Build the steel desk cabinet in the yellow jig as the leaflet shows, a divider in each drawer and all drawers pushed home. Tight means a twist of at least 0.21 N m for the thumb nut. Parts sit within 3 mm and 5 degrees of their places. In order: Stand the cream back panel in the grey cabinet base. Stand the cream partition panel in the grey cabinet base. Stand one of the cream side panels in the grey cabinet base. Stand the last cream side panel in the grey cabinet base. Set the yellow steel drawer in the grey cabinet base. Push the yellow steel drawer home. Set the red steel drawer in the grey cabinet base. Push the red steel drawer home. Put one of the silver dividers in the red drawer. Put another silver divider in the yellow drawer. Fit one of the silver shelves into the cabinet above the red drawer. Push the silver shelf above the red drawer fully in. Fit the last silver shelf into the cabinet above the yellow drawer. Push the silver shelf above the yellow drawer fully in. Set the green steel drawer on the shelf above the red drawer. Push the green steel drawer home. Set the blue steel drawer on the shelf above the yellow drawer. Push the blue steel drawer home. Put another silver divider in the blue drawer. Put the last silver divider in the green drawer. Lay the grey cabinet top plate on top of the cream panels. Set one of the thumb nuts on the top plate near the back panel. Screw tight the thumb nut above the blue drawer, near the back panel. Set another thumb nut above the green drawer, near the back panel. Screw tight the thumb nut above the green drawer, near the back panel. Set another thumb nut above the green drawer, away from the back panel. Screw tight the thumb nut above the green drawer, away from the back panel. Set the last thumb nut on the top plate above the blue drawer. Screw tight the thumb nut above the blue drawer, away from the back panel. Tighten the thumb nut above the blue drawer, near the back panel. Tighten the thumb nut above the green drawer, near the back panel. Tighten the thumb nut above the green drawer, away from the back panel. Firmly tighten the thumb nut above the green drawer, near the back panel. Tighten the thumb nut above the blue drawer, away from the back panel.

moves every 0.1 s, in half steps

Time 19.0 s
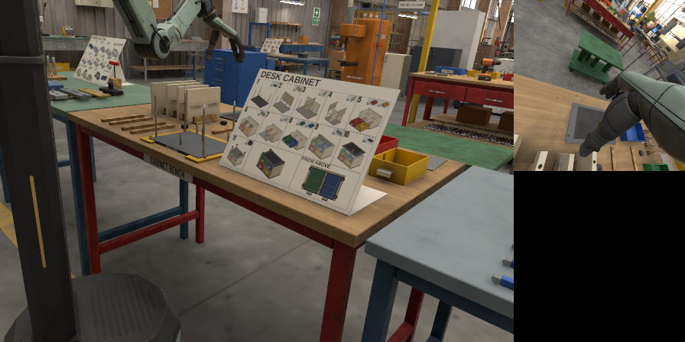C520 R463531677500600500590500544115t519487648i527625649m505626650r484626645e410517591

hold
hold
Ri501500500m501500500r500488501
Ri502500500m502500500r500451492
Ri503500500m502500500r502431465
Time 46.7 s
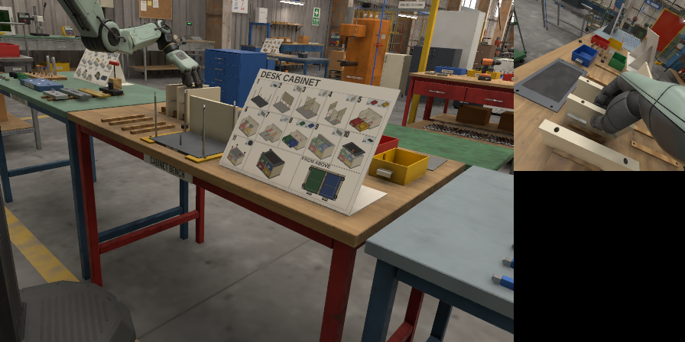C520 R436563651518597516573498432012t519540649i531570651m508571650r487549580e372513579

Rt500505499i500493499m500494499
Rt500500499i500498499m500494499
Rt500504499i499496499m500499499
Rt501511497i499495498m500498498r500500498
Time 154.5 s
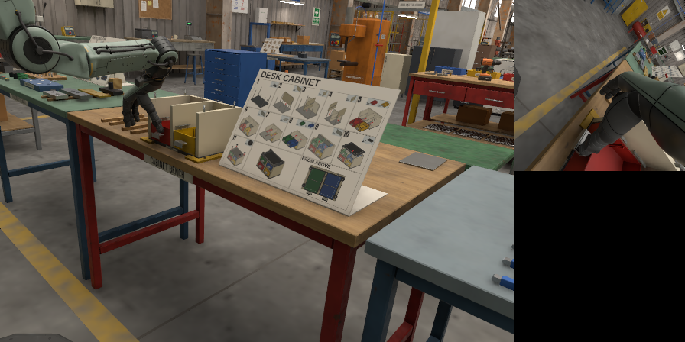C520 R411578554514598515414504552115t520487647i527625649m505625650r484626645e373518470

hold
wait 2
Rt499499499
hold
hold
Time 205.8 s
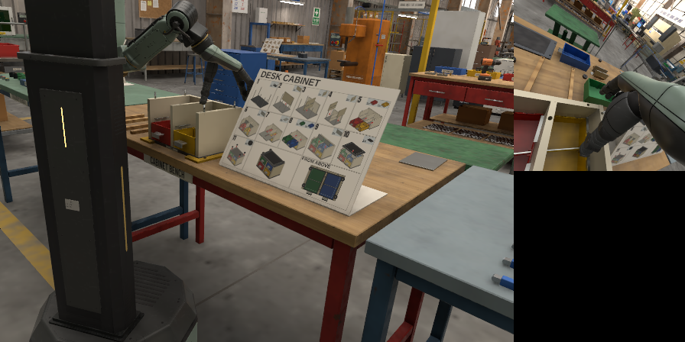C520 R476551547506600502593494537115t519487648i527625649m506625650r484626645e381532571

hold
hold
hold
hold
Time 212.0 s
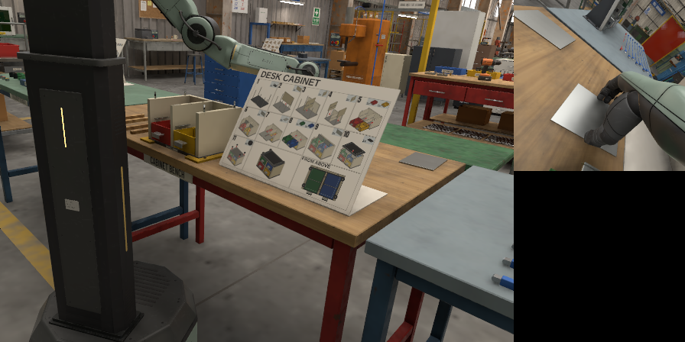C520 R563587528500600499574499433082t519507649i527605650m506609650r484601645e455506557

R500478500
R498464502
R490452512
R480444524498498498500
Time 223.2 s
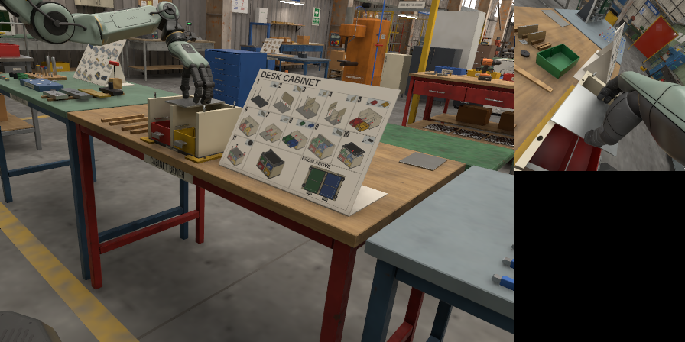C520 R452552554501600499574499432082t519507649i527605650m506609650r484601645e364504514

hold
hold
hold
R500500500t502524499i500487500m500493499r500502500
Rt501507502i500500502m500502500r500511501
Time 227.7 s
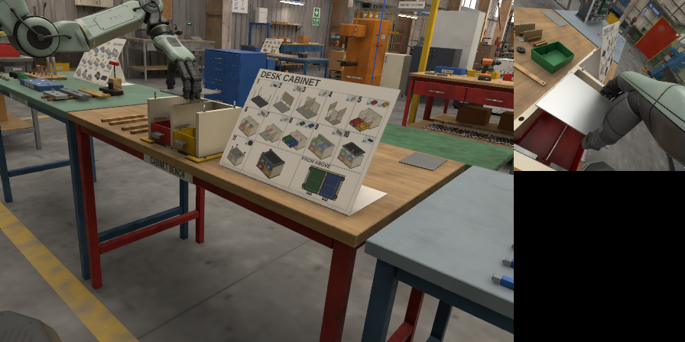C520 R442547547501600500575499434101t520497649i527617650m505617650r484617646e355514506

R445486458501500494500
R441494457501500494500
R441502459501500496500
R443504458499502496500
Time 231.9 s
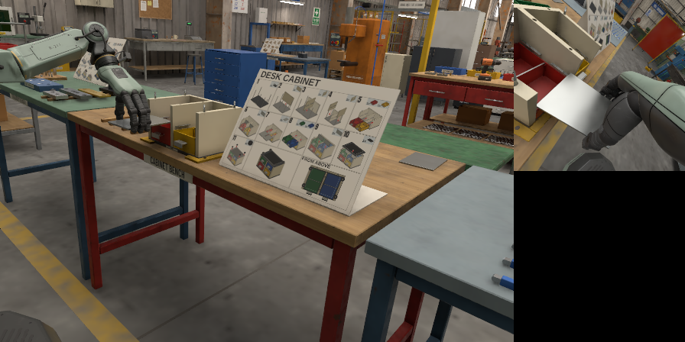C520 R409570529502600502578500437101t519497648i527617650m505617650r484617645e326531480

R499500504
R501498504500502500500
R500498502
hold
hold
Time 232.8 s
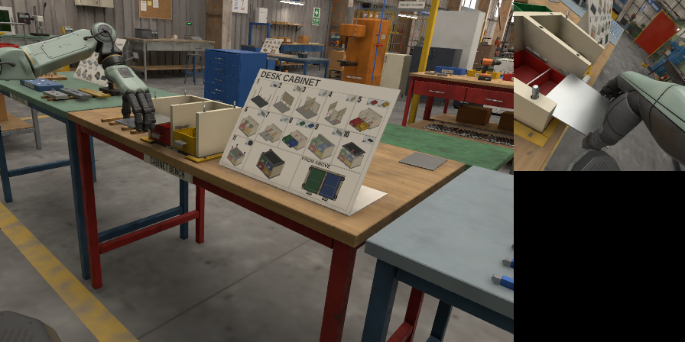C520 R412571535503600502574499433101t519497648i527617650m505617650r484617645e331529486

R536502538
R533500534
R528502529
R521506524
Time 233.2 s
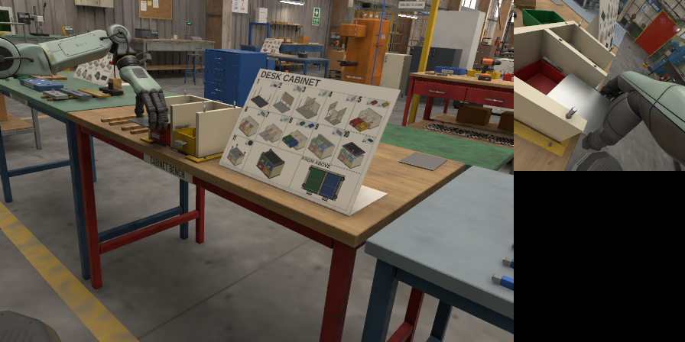C520 R419571542502600502574500433101t519497648i527617650m505617650r484617645e338525494

R511504514
R503500504
hold
hold
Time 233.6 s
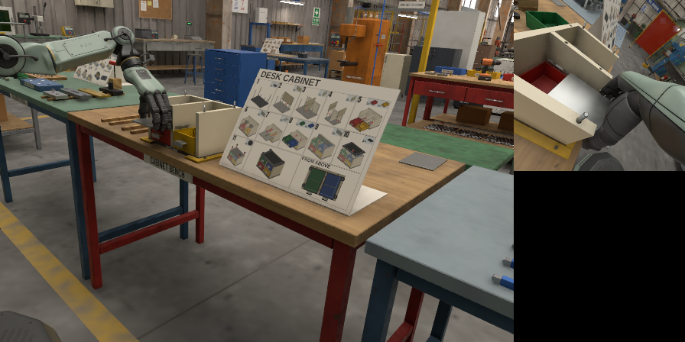C520 R421572545503600502574499433101t519497648i527617650m505617650r484617645e339525496

R500500500t500522502i500488502m500493501r500496501
Rt500507501i500496501m500498500r500499500
Rt500499500i500501500m500501500r500501500
hold
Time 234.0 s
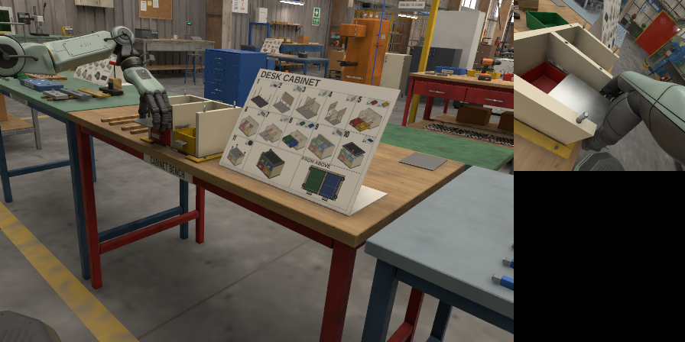C520 R421572545503600502574499433104t519495648i527618650m505618650r484618645e339525496

Ri500501500m500501500r500501500
Rt500501500i500501500m500501500r500501500
Rt500498500i500503500m500503500r500503500
Rt500494500m500506500r500506500
Rt501491499i500505499m500506500r500507500
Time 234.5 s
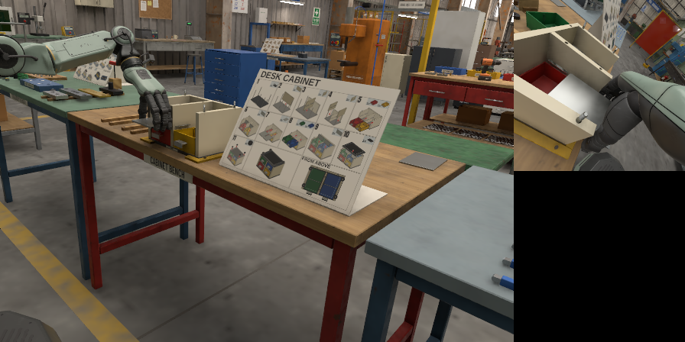C520 R421572545503600502574499433112t519491648i527622650m505622650r484622646e339525496

Rt501495499i500503499r500504500
hold
hold
Rm501500500
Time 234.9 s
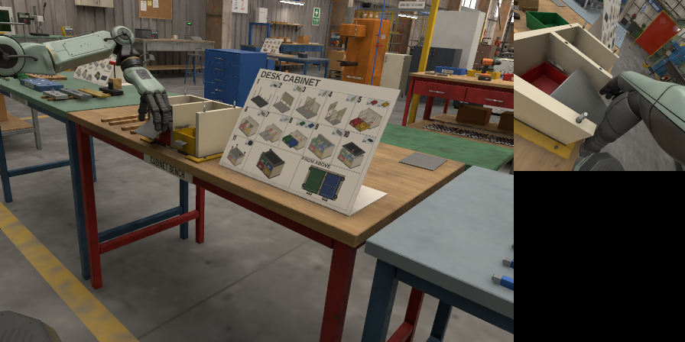C520 R421572545503600502574500433115t520487647i527625649m505626650r484626646e339525496

hold
hold
hold
hold
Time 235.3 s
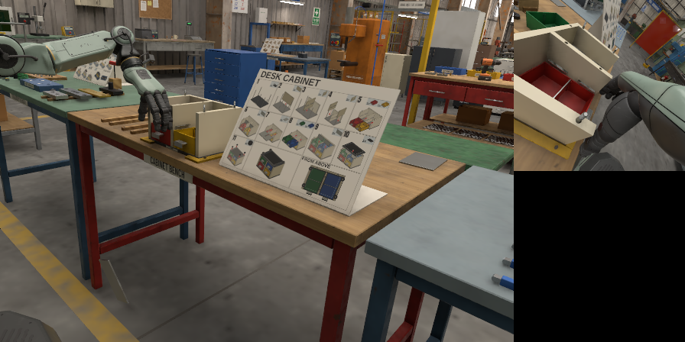C520 R421572545503600502574500433115t520487647i527625649m505626650r484626646e339525496

hold
hold
hold
hold
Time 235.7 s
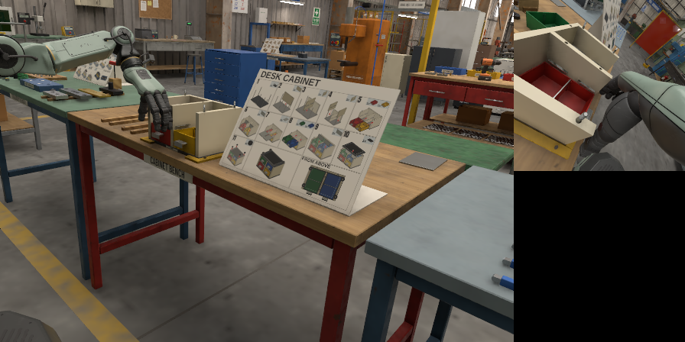C520 R421572545503600502574500433115t520487647i527625649m505626650r484626646e339525496

R497500496
R482500479
R463500458
R450500444
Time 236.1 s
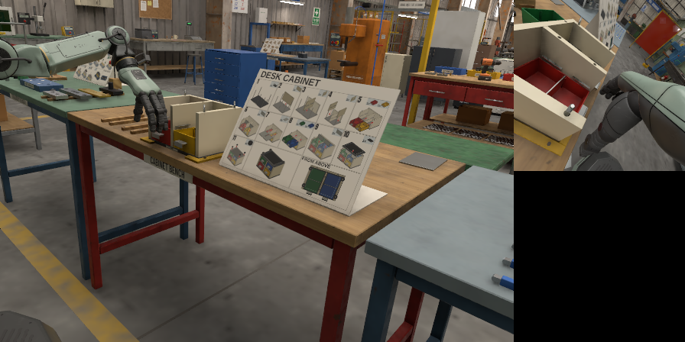C520 R419572542503600502574500433115t520487647i527625649m506626650r484626646e335527491

R449500437502502500500
R476500431509516494500
R509502429518528490500
R531504449518528490500
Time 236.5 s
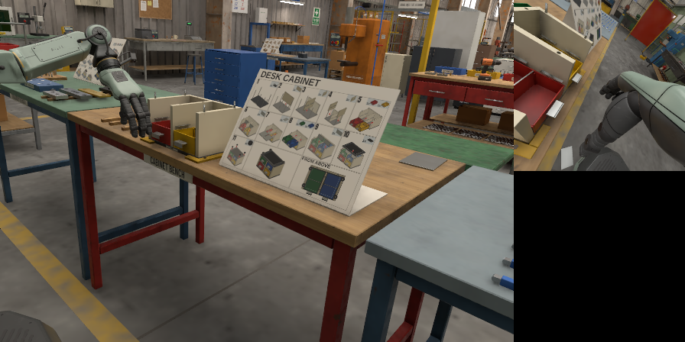C520 R411572528507599508569501427115t520487647i527625649m506626650r484626646e326531479

R540504474514524489500
R537502503507514493500
R529500525502504498500
R529498535
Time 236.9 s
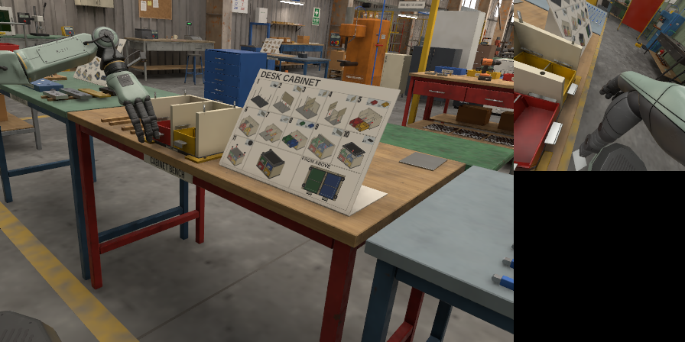C520 R420573525514598516558505419115t520487647i527625649m506626650r484626646e329530480

R531498535
R533500534
R531500535
R526498530
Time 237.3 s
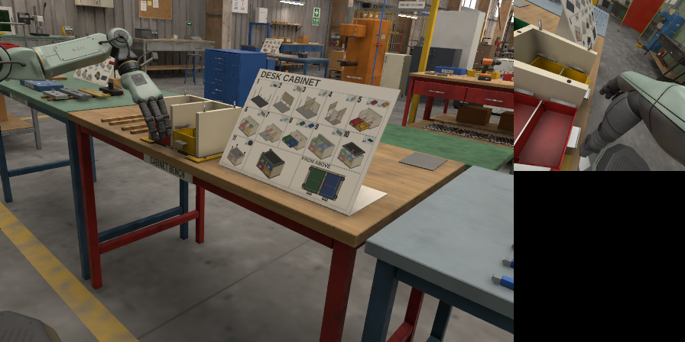C520 R427573533514598515558504419115t520487647i527625649m506626650r484626646e337527488

R521498522
R511500512
hold
hold
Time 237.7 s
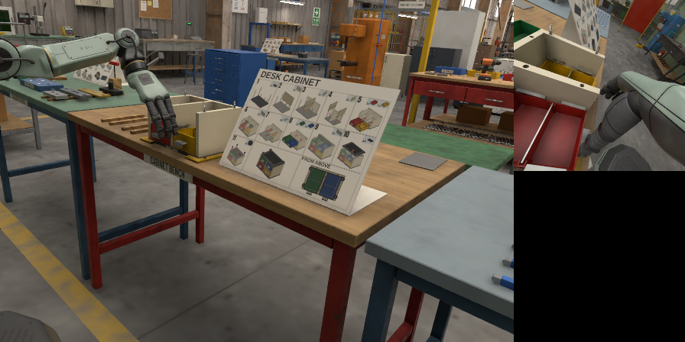C520 R430573536514598515558504419115t520487647i527625649m506626650r484626646e339526491

hold
hold
hold
hold
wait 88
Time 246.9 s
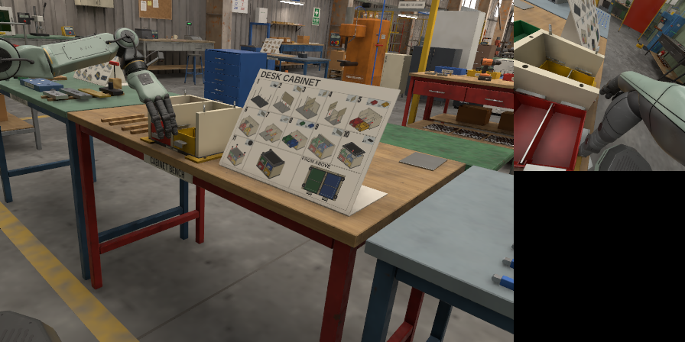C520 R430573536514598515558504419115t520487647i527625649m506626650r484626646e339526490

R497498496
R485486485
R466476472
R437476468
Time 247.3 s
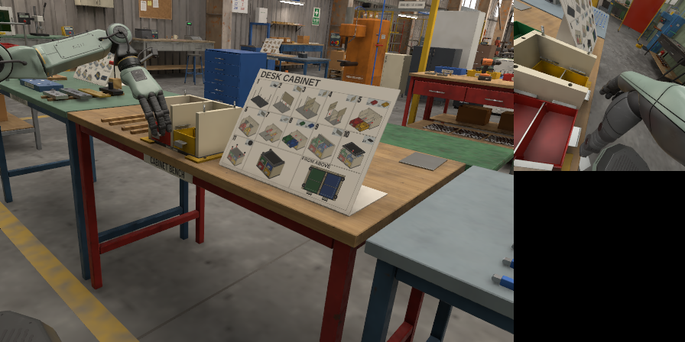C520 R425569532514598516558505419115t520487647i527625649m506626650r484626646e336528487

R413480470500502500500
R402484476
R402488480
R416492486
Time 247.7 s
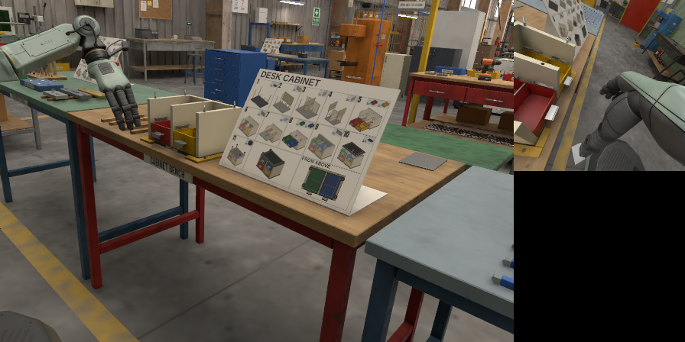C520 R403565527515598516557504418115t520487647i527625649m506626650r484626646e323532477

R437494488
R466498492
R489500498
hold
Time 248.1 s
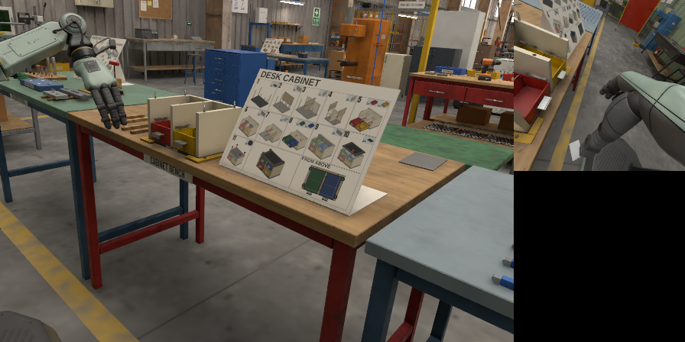C520 R397565526515598515557504418115t520487647i527625649m506626650r484626646e319532473

hold
hold
R500500500500498500500
hold
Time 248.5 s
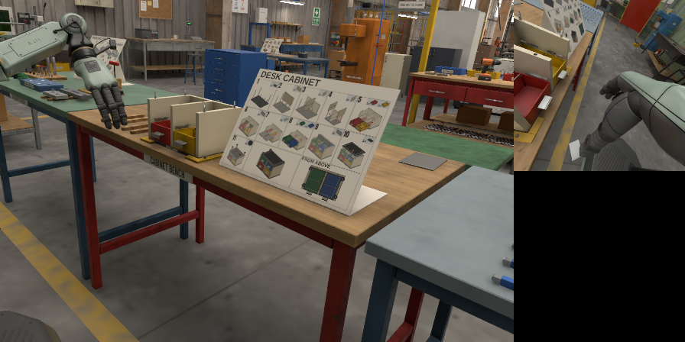C520 R397565526514598515558504419115t520487647i527625649m506626650r484626646e319532473

hold
hold
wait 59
B499500500
B494500500
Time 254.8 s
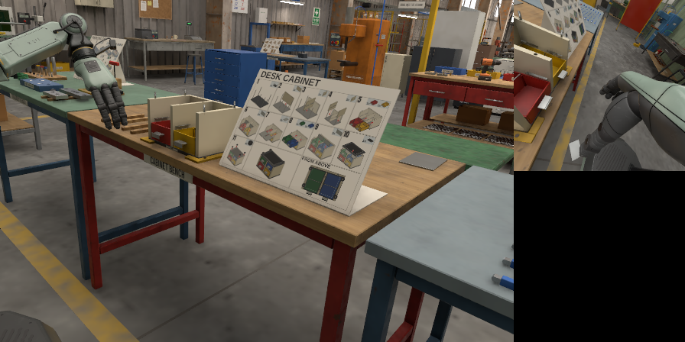C520 R397565526514598515558504419115t520487647i527625649m506626650r484626646e319532473

B483500501
B471500505
R491496498 B460499511
B452499511
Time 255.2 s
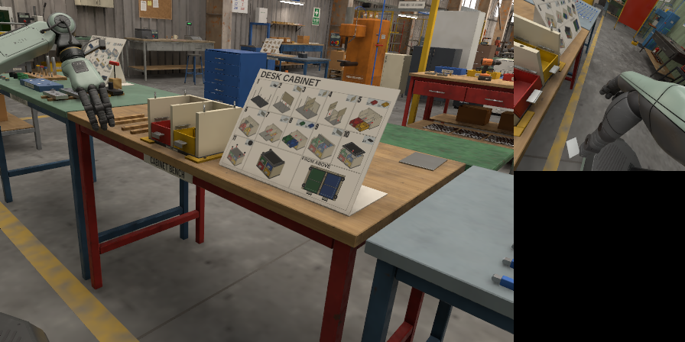C520 R387565522514598515557505418115t520487647i527625649m506626650r484626646e307532470

B449498510
B451498509
B455498506
B464498504
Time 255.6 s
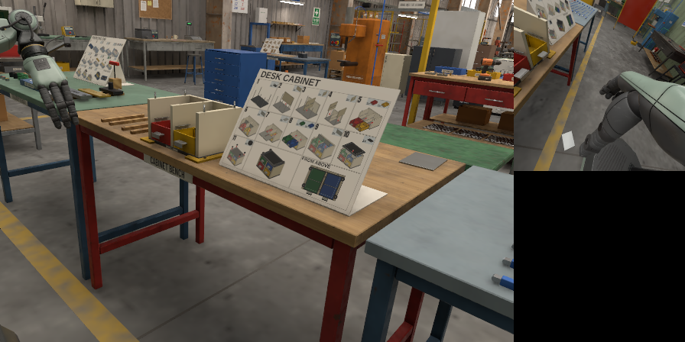C520 R364565518514598515558504418115t520487647i527625649m506626650r484626646e286532466

B475498504
B488498502
hold
hold
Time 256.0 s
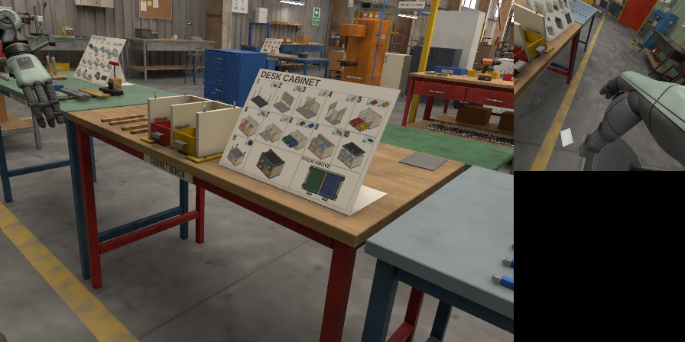C520 R357565518514598516558504419115t520487647i527625649m506626650r484626646e279532464

hold
hold
hold
hold
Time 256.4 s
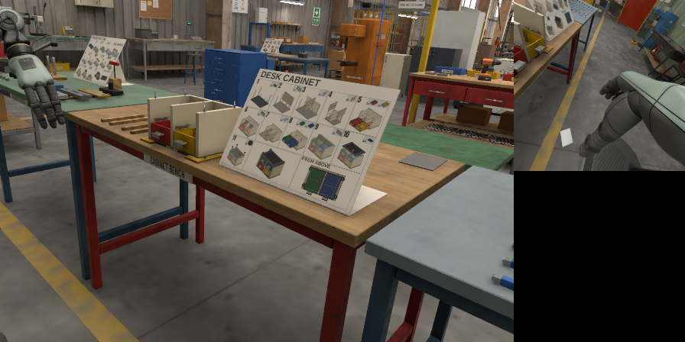C520 R357565517514598515558504419115t520487647i527625649m506626650r484626646e279532464

hold
B500500500
hold
hold
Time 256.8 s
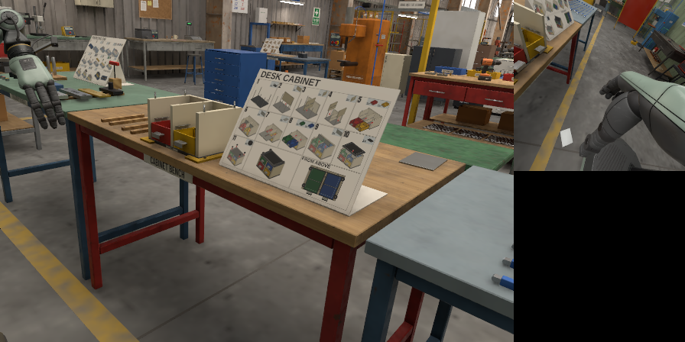C520 R358565517514598515558504419115t520487647i527625649m506626650r484626646e279532464

R498502500
R500510500e500510500
R502520500e500522500
R502526500e500528500
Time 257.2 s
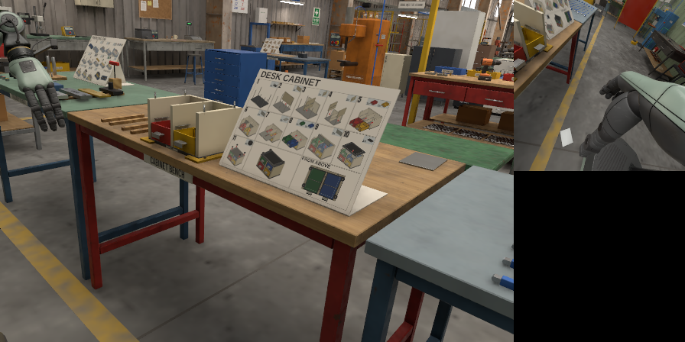C520 R358567517514598515558504419115t520487647i527625649m506626650r484626646e279535464

R500530500e500532500
R498538500e500538500
R498546500e500542498
R500550500e498542498
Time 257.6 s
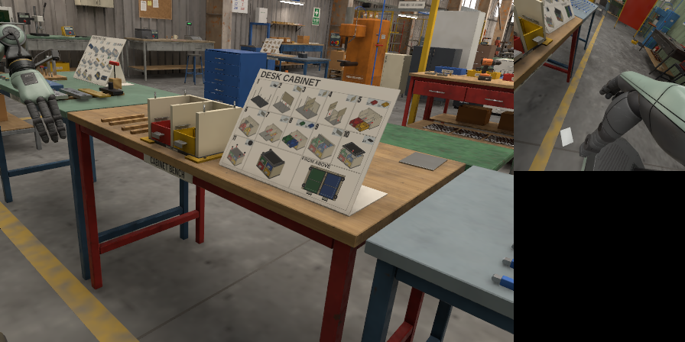C520 R357576517514598515558504419115t520487647i527625649m506626650r484626646e279543464

R502546500e500540498
R500540500e500540500
R500540500e500540500
R500540500e500540500
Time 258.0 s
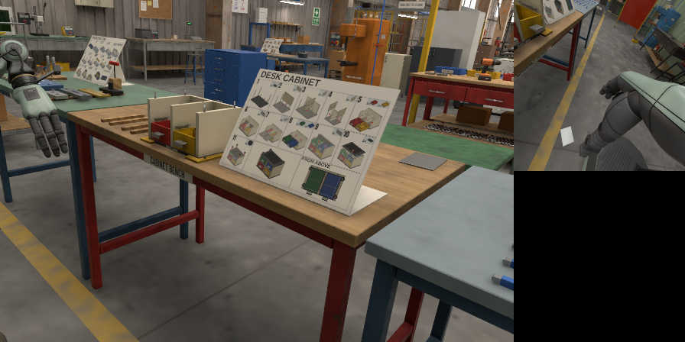C520 R357586517514598515558504419115t520487647i527625649m506626650r484626646e279552464

R500538500e500540500
R500538500e500540500
R500540500e500540500
R500540500e500540500
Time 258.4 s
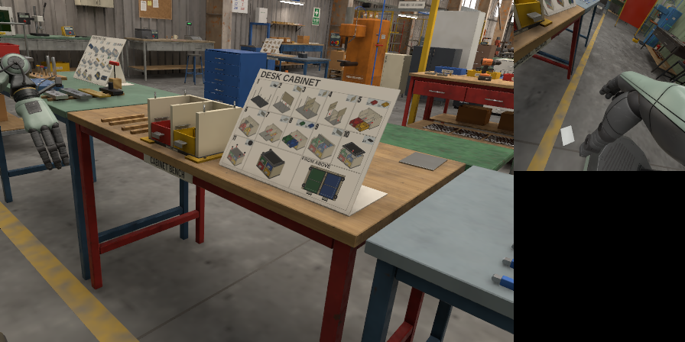C520 R358595517514598515558504419115t520487647i527625649m506626650r484626646e279561464

R500542500e500540500
R500540500e500540500
R500538500e500540500
R500540500e500540500
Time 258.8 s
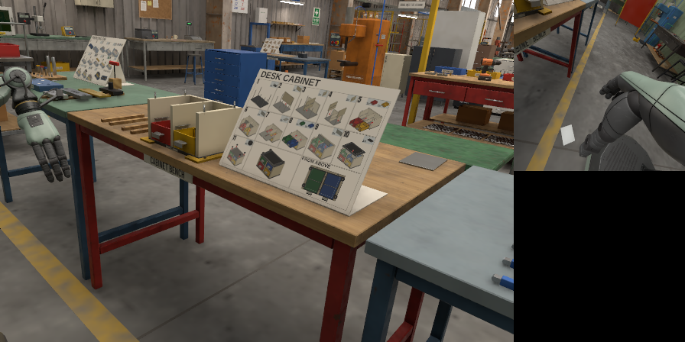C520 R358604517514598515558504419115t520487647i527625649m506626650r484626646e279570464

R500540500e500540500
R500538500e500540500
R500536500e500540500
R500540500e500540500
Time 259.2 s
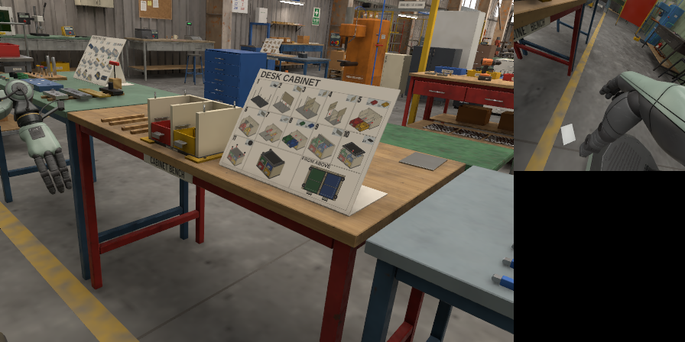C520 R358613517514598515558504419115t520487647i527625649m506626650r484626646e279579464

R500540500e500540500
R500540500e500540500
R500538500e500540500
R500538500e500540500
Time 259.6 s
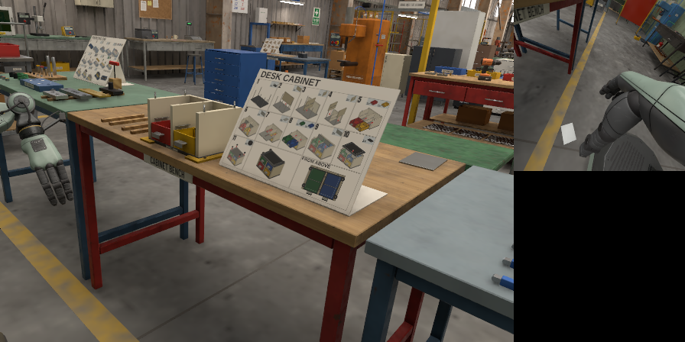C520 R358622517514598515558504419115t520487647i527625649m506626650r484626646e279588464

R500538500e500540500
R500540500e500540500
R500542500e500540500
R500542500e500540500
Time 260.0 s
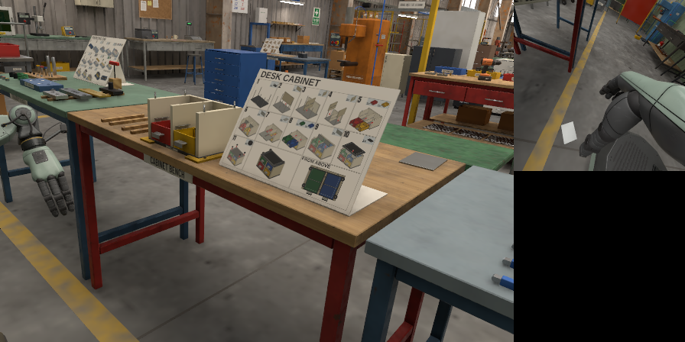C520 R358631518514598515558504419115t520487647i527625649m506626650r484626646e279597464

R500540498e500540500
R500538498e500540500
R500540500e500540500
R500538500e500540500
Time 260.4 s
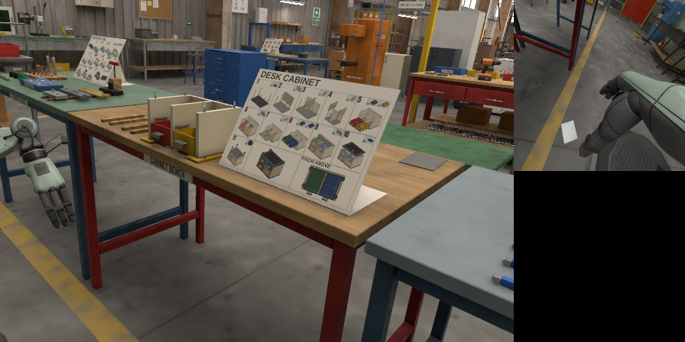C520 R357640517514598515558504419115t520487647i527625649m506626650r484626646e279606464

R500536500e500540502
R500530500e502540502
R500522500e503534504
R500516500e500520502
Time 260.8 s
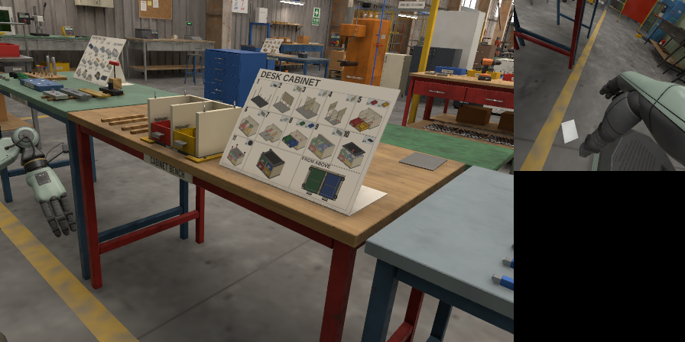C520 R358646517514598516558504419115t520487647i527625649m506626650r484626646e279614464

R500510500e500508500
hold
hold
hold
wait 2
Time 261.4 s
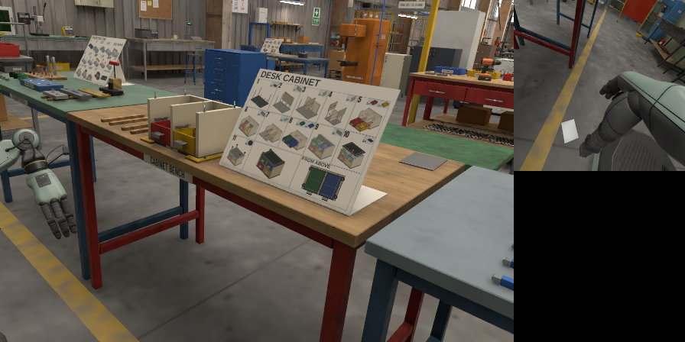C520 R358648517514598515558504419115t520487647i527625649m506626650r484626646e279615464

R500502500
R500508500e500508500
R500516500e500516500
R500522500e500522500
